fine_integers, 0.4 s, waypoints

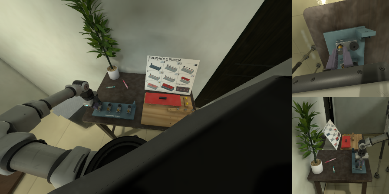R 749 111 74, 0 0 -100, 86 -50 1, 15. Camera 235 -35 704, 53 -28 -80, -47 -88 0
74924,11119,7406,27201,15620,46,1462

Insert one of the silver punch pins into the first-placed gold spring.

74927,11114,7360,27194,15623,49,3010
